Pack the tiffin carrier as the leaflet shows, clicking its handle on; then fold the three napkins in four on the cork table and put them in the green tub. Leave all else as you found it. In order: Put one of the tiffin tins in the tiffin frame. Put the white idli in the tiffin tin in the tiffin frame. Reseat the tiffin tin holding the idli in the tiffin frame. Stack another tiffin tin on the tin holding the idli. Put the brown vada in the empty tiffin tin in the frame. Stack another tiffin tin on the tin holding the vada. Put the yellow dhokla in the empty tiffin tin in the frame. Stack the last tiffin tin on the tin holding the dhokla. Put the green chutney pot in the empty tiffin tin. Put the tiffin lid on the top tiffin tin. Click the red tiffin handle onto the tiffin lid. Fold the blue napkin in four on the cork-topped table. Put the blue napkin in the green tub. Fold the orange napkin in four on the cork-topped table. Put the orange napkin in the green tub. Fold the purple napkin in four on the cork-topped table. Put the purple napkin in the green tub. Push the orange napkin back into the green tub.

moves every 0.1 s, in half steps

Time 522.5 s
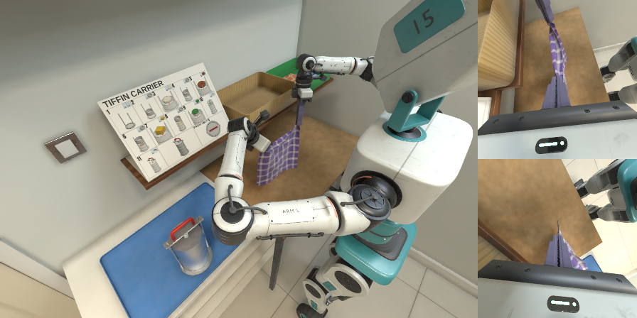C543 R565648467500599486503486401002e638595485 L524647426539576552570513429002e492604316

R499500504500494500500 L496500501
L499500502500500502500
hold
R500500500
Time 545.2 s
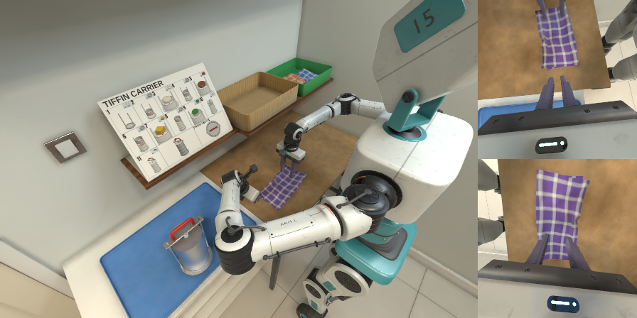C543 R552706441500600500433500574046e618630477 L511700402534587536573500431018e494617307

R485500481500532500500 L497496480497500503500
R485500481500532500500 L499496480497502503506
R485500481500532502500 L500498482497502503500
R483500482500530502500 L497498480497500503500
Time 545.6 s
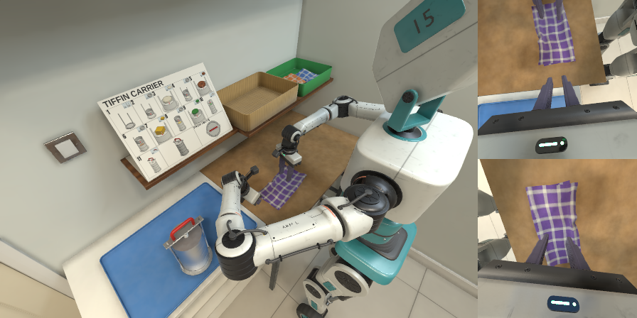C543 R549706436500600500453500588046e614632474 L511699398532588534572500431024e494616304

R483500482500530500500 L499498480497500503500
R483502482500532500500 L499498480
R483504482500532500500 L500498482497502503500
R483506482500532500500 L500498482497502503504
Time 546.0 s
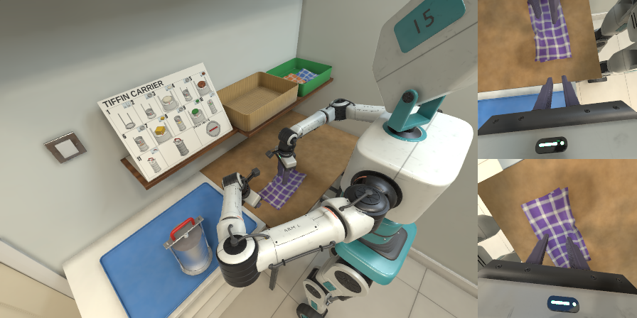C543 R545706432500600500476500597046e610633471 L511699393531590532572500430024e495616301

R484506484500532500500 L499498480497500503500
R484506484502532501500 L499500480497500503505
R484506484502532501500 L499500480497500503500
R482506484502530500500 L497498480497502503500
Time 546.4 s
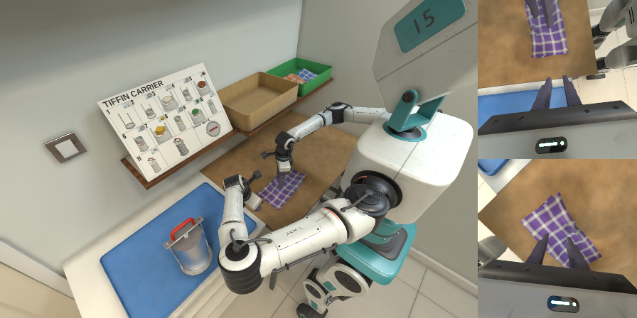C543 R541708429500600501501499600046e606635467 L510698389528591529572500430029e497615298

R481506482500530500500 L500498482497502503500
R483508482500532500500 L500498482497500503503
R484508484500532500500 L499498480497500503500
R482506484502532501500 L499500480497500503500
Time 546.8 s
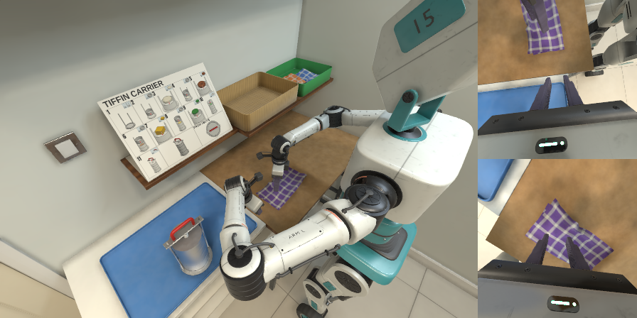C543 R537709425501600501526498597046e602637462 L510698384526593527571500430032e498615295

R482506484502532501500 L499500480497502503500
R483506482500532500500 L499498480497502503503
R483508482500532500500 L500498482497500503500
R483508482502530500500 L500498482497500503500
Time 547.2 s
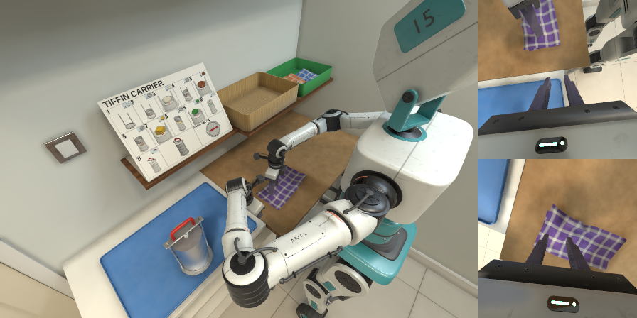C543 R533711421502600502549497587046e598638457 L510698380524594525571500430035e499614292

R484506484502530500500 L499498480497502503500
R484506484502532501500 L499498480497502503503
R484506485500530502500 L500500482
R486506485500524500500 L498500484499500502500
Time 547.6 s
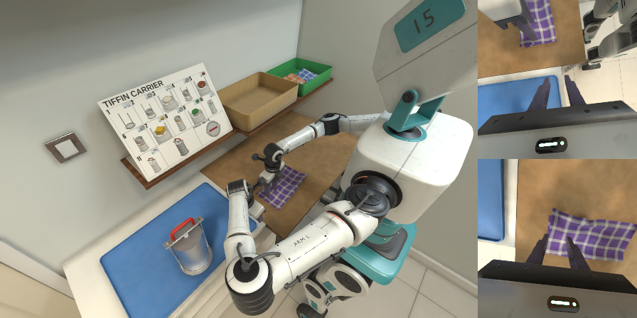C543 R530712417502600502568497574046e594640452 L510697376523595523570500429038e501614289

R489504490500518500500 L499500488
R494502493500512500500 L500500494498500500500
hold
R498500500 L500500500
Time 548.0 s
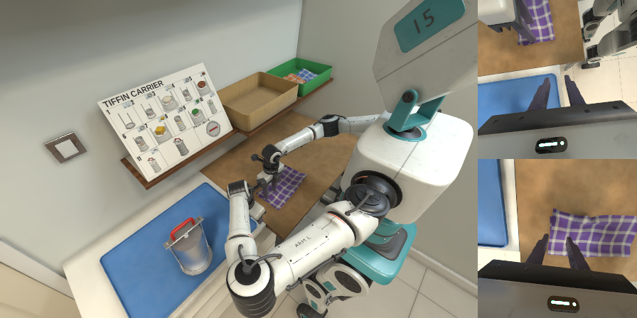C543 R529713416503600502573496568046e593640449 L510697374522595522570500429038e502614287

R498500500
hold
hold
R500506498
R497514497500498500497
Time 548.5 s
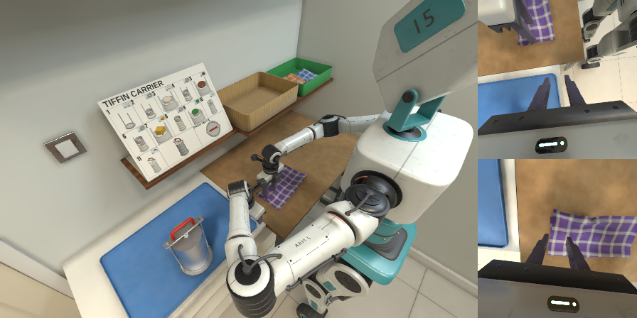C543 R528713416503600502573496569046e593640449 L509697374522595522570500429038e502614287

R495524495
R494532493
R497536497
R498532499500498502500
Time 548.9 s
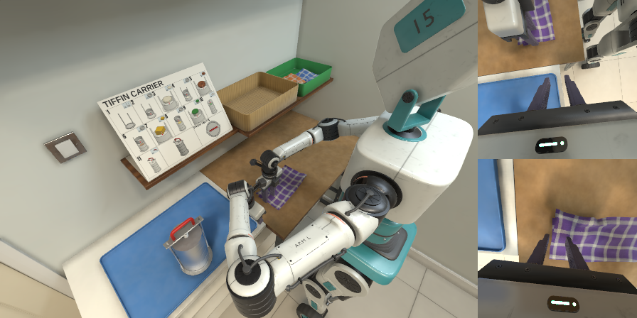C543 R527720415503600502572496569043e592643446 L509697374522595522570500429038e502614287

R498522499
R500516500
hold
hold
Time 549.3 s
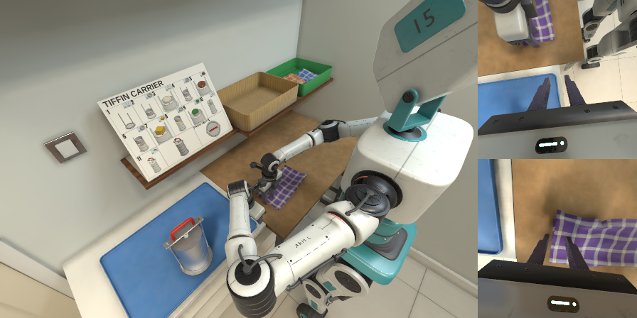C543 R527723415502600502572497570043e593644445 L510697374522595522570500429038e502614287

hold
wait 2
R502504501501500498495
hold
hold
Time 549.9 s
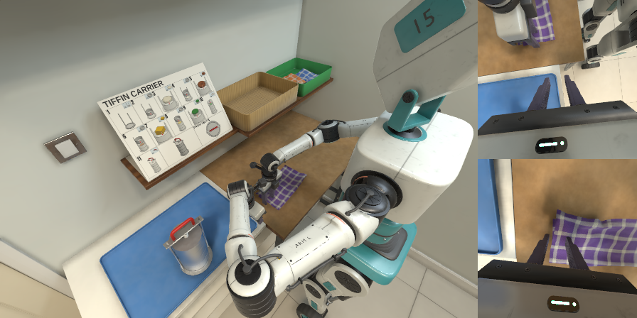C543 R527723415503600502571496570043e592644445 L510697374522595522570500429038e502614287

hold
hold
hold
R503504503500502500495
R505504505
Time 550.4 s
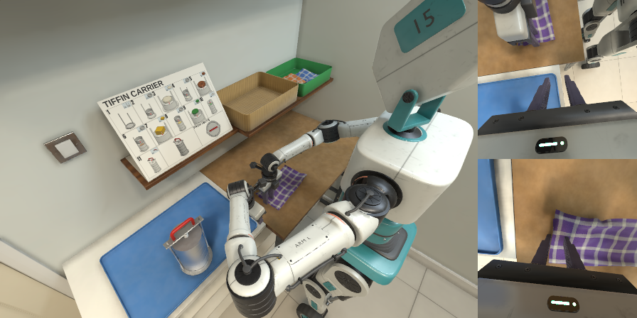C543 R527723415502600502572497570033e593644445 L510697374522595522570500429038e502614287

R506504507502500500495
R508504506
R506504507500500498495
R508504508500500498500
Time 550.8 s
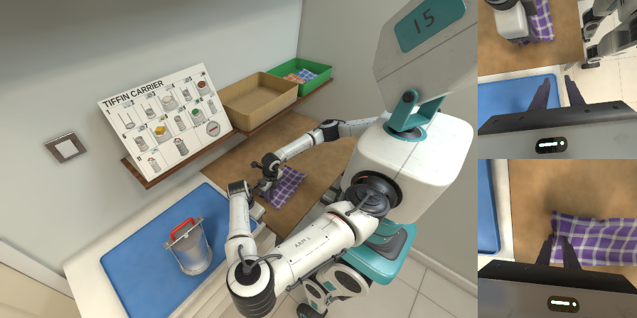C543 R528723416503600503572496570023e593644446 L510697374522595522570500429038e502614287

R506504507500500500495
R506504507
R506504507500500500495
R508504508
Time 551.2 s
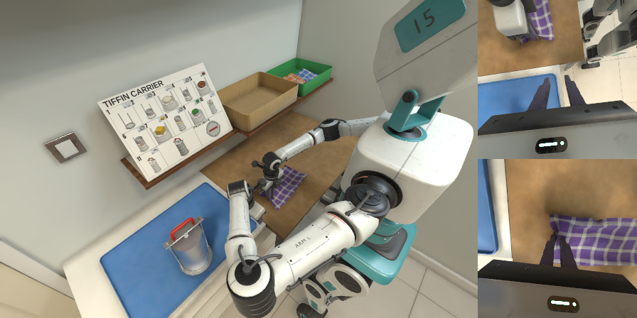C543 R529723417502600503572497570013e594644448 L510697374522595522570500429038e502614287

R508504508500500500496
R508504508
R506504507500500498497
R505504505
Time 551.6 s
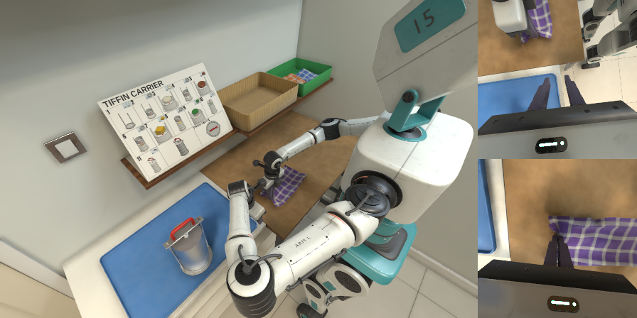C543 R530723418502600502571497570003e595644449 L510697374522595522570500429038e502614287

hold
hold
R503504503502500500497
hold
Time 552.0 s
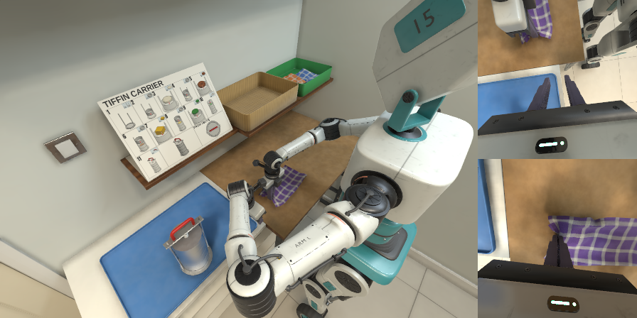C543 R530723418502600503571497570003e595644450 L509697374522595522570500429038e502614287

hold
R503504503500502500504
hold
R505500505500500500500
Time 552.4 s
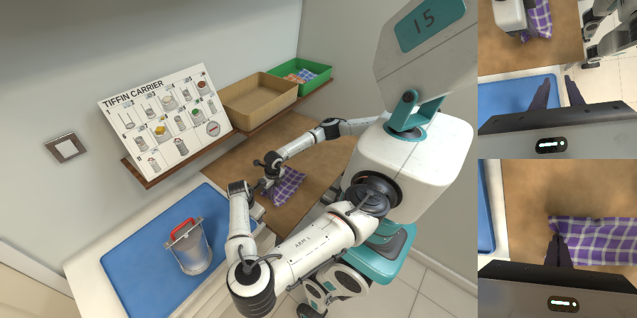C543 R531723418502600502572497569003e596644450 L510697374522595522570500429038e502614287

R508492508498498500500
R512478514495498505500
R516462521492500508500
R521456526488500509500
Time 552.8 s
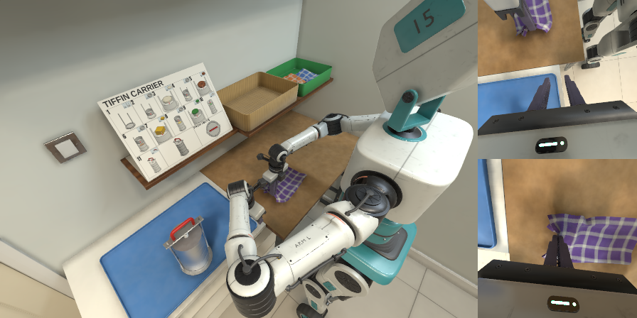C543 R534717422497600498572504570003e600643457 L510697374522595522570500429038e502614287

R526456529488498509500
R529458532488498511500
R530462536488498511500
R532466537488496509500
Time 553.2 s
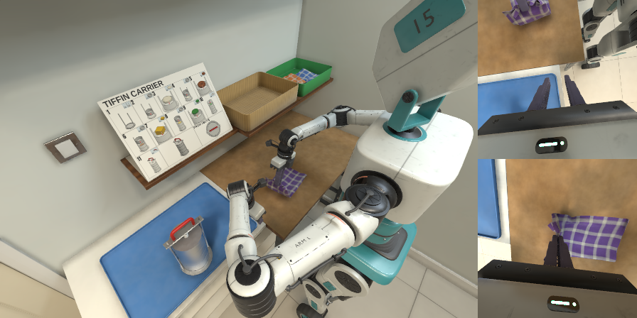C543 R540708429488599489569516570003e613642470 L509697374522595522570500429038e502614287

R534470537488496509500
R534476539488498509500
R535484541488498511500
R535494543488498511500
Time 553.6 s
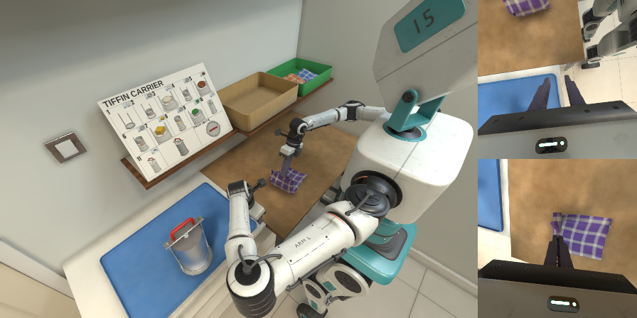C543 R548703438480596480566528570003e629641478 L509697374522595522570500429038e502614287

R535508543488498511500
R537518540486496510500
R535522541486496510500
R533528541488498511500
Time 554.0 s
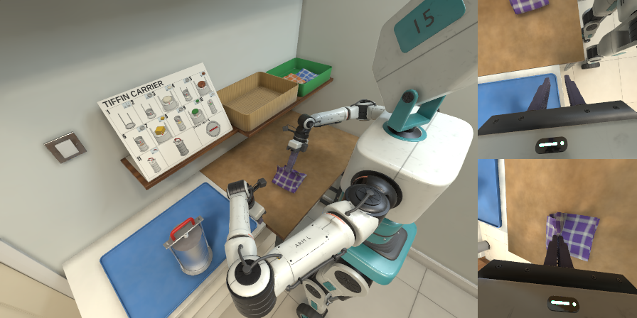C543 R556707448473592470562540568003e646643482 L509697374522595522570500429038e502614287

R532532537488498511500
R529534534486498512500
R524534529488500511500
R518530522490500511500
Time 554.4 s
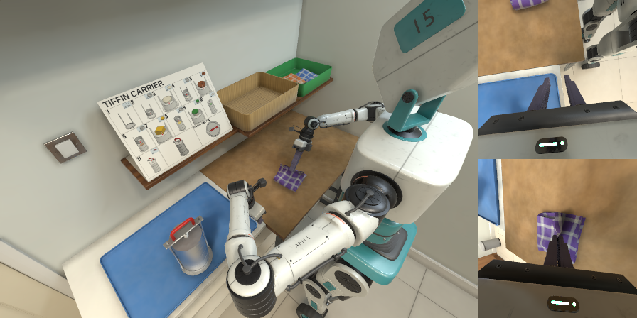C543 R562714454465586462557552564003e659646481 L509697374522595522570500429038e502614287

R512520514493498506500
R506512509497500503500
hold
hold
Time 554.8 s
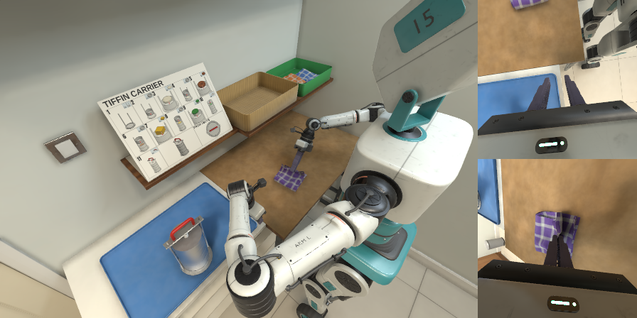C543 R563717456464584459556554563003e662647480 L509697374522595522570500429038e502614287

hold
hold
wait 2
R500502500501500498500
R502504501505500497500
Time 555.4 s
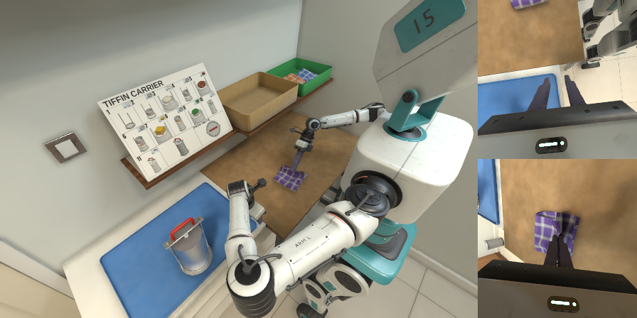C543 R563717456465585460556553563003e661647480 L509697374522595522570500429038e502614287

R503506503509498494500
R505508505510500491500
R505510505510500489500
R505508505510500491500
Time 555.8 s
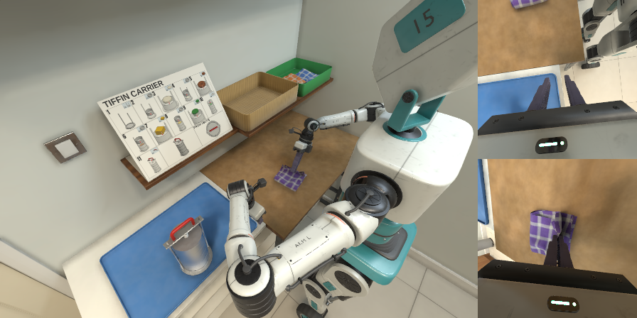C543 R564719457471590467559544567003e659646481 L509697374522595522570500429038e502614287

R503506503507500494500
R500504500505500495500
R500502502
hold
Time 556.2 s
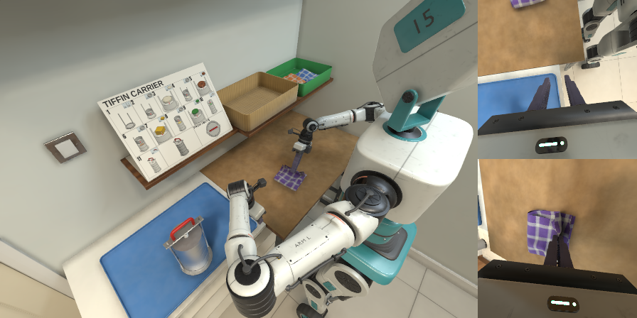C543 R565720457473592470561540569003e657646481 L509697374522595522570500429038e502614287

hold
hold
R502498501505500497511
R506496507512500491519
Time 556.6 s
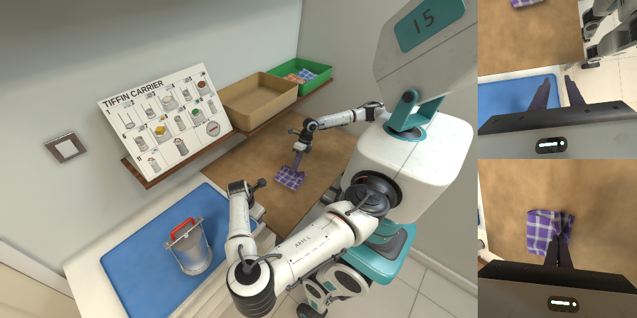C543 R565719458475593472561537570003e656645481 L510697374522595522570500429038e502614287

R506496509515500486500
R506498509517500485525
R506500507517500485500
R506502509517500485500
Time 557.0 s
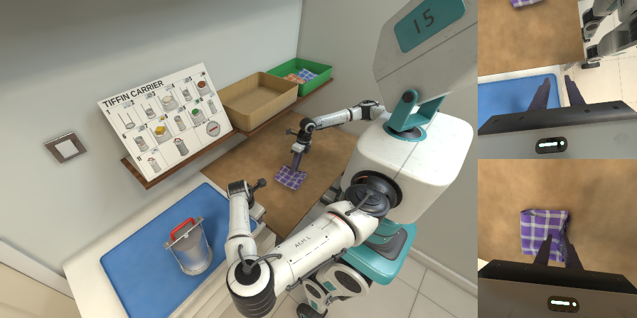C543 R567719460486598484565521573028e651644482 L509697374522595522570500429038e502614287

R509506510515500486500
R512506514514500488500
R516504515510500491500
R517502518508500492500
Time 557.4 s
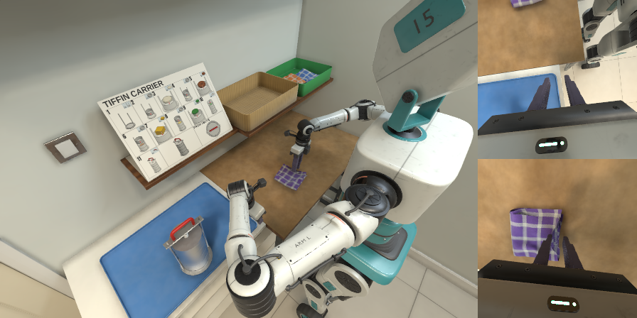C543 R570720463494600494566509575028e647643482 L509697374522595522570500429038e502614287

R520502522
R518502522
R517500520
R517498518
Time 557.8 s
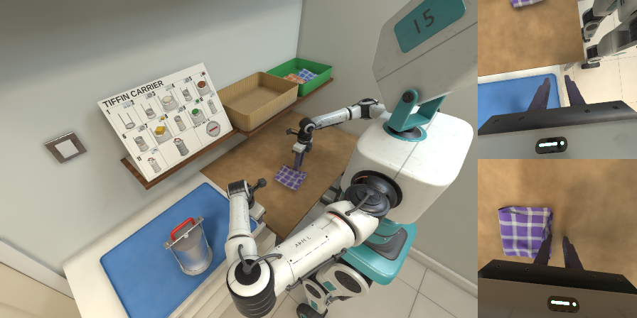C543 R574720467496600495566507575028e649642483 L510697374522595522570500429038e502614287

R517496518
R515490517
R512480514
R506470509
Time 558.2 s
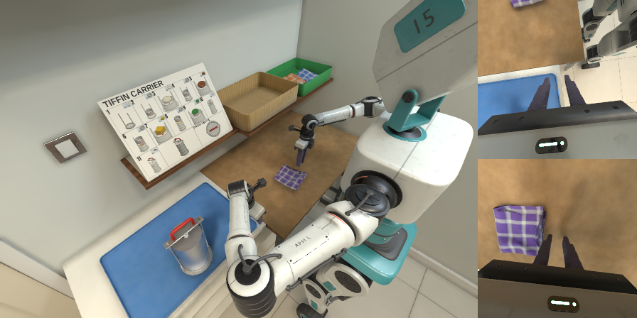C543 R577717471495600495566507575028e653640484 L509697374522595522570500429038e502614287

R500462500
R497460495
R497474495
hold
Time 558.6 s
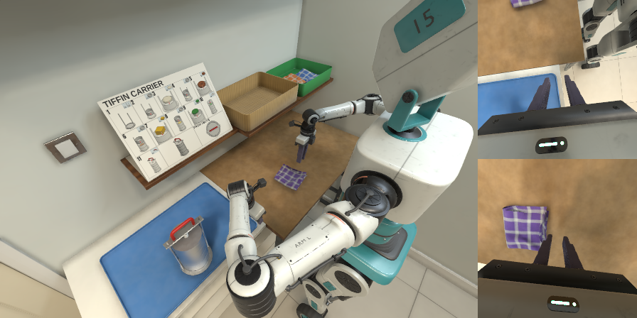C543 R576710470495600495566507575028e653637485 L509697374522595522570500429038e502614287

hold
hold
R491498490502500500503
R482498476502498500507
R471496460503498497500e454500497
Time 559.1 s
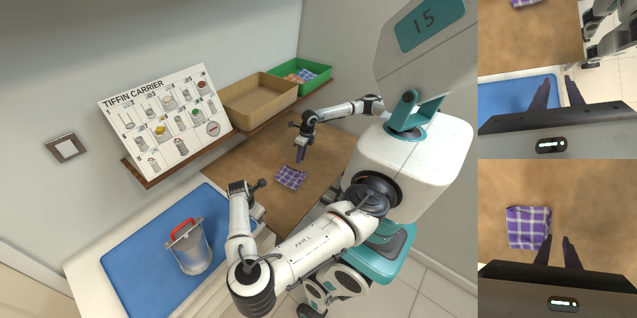C543 R574710467496600496566506575028e651638484 L510697374522595522570500429038e502614287

R462494448505498495512
R456494441507498494500
R456498439507498494504
R453504437505498495500
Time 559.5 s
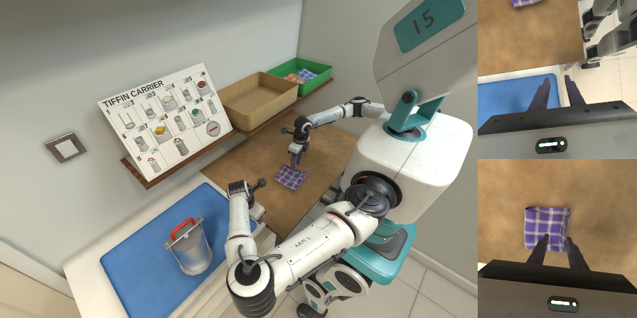C543 R565709455500600500565500576044e635639482 L509697374522595522570500429038e502614287

R452508440505498497500
R455510445505498497500
R463512451503500497503
R472510464504500499500
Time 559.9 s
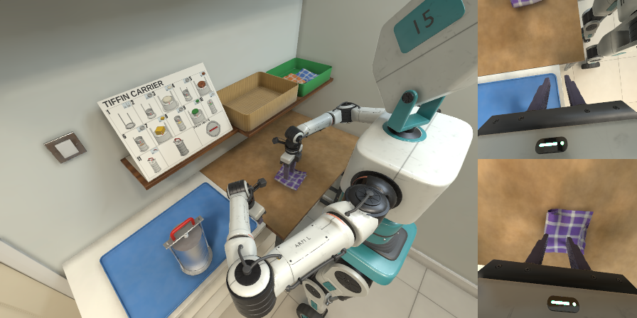C543 R555711443504600504564495577047e620641474 L509697374522595522570500429038e502614287

R482506478502498500500
R491502490
hold
hold
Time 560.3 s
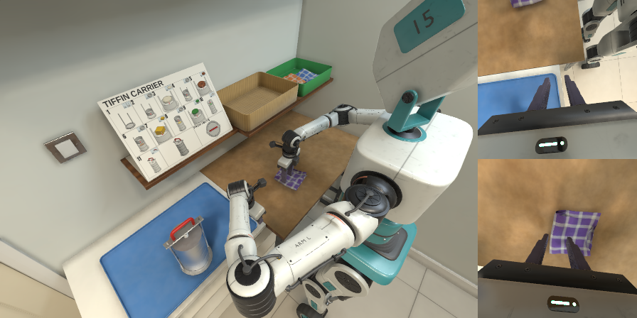C543 R553712440504600505563494577047e616642472 L509697374522595522570500429038e502614287

R500508500
R498516499500502500497
R495526497
R493534498500502500500
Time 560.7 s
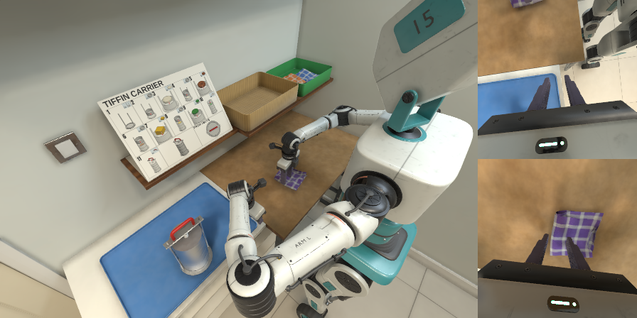C543 R552715439504600505564494577044e616643471 L509697374522595522570500429038e502614287

R496536499
R500534500
R500526502
R498516500
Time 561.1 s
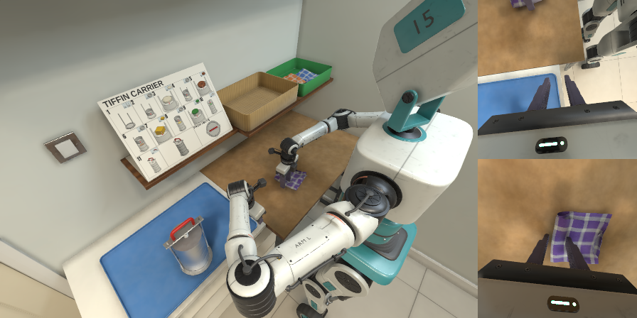C543 R552723439504600505564494576044e616646469 L509697374522595522570500429038e502614287

hold
hold
hold
R502504500500502500494
hold
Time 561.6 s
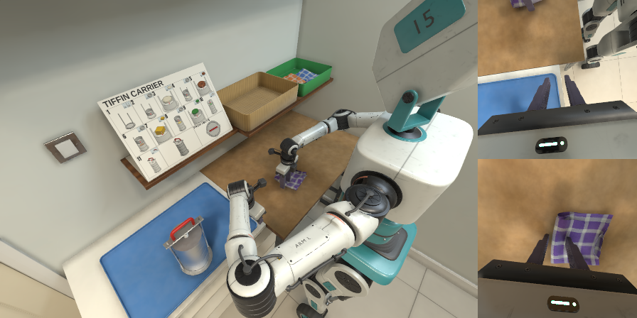C543 R552723439504600504565494576044e616646469 L510697374522595522570500429038e502614287

hold
hold
hold
hold
